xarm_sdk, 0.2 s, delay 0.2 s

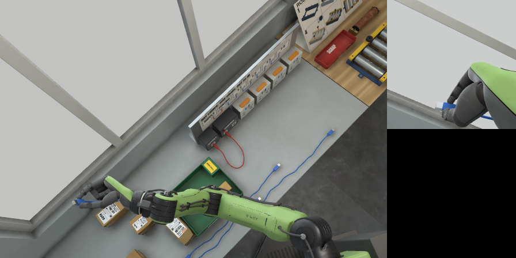R 642 -427 743, 98 12 17, 13 -99 -7, 3, tips 17 34 124, 16 59 125, 6 45 63, -10 43 55. Base. Camera 256 -183 1621, 4 -36 -93, -95 28 -15
arm.set_servo_cartesian([641.6, -426.9, 743.4, -23.3, -79.1, -149.4])
arm.set_gripper_position(30)
arm.move_thumb(16.5, 33.5, 124.0)
arm.move_index(15.7, 59.1, 125.5)
arm.move_middle(6.3, 44.7, 62.6)
arm.move_ring(-10.0, 42.9, 55.4)
base.move(0.0, 0.0, 0.0)

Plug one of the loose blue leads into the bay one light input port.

arm.set_servo_cartesian([641.3, -426.9, 743.7, -23.3, -79.2, -149.3])
arm.set_gripper_position(0)
arm.move_thumb(16.7, 43.9, 120.9)
arm.move_index(17.5, 49.7, 122.5)
arm.move_middle(6.3, 44.8, 62.5)
arm.move_ring(-10.0, 42.7, 55.5)
